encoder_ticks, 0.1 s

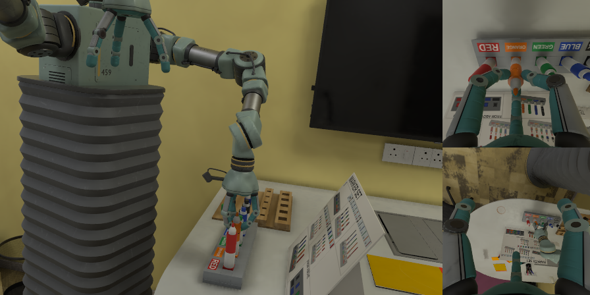R joints 113 52 -80 120 -114 135 113, 377 -244 516, 0 0 -100, 0 100 0, 142, tips 0 -82 147, 71 41 147, -71 41 147. L joints 86 7 -125 76 -102 63 -169, 521 35 124, 0 0 -100, -76 65 0, 22, tips 0 19 146, 17 -10 147, -16 -9 147. Torso joints 489. Base. Camera 957 -818 534, -50 84 -21, 85 52 9
3328,2637,1138,3409,753,3585,3328,142,0,-82,147,71,41,147,-71,41,147,3029,2128,621,2912,886,2768,124,22,0,19,146,17,-10,147,-16,-9,147,489,0,0,2048

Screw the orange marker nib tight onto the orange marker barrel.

3328,2637,1138,3408,753,3585,3328,142,0,-82,147,71,41,147,-71,41,147,3027,2129,623,2911,884,2771,162,25,0,22,146,19,-11,147,-18,-10,147,489,0,0,2048
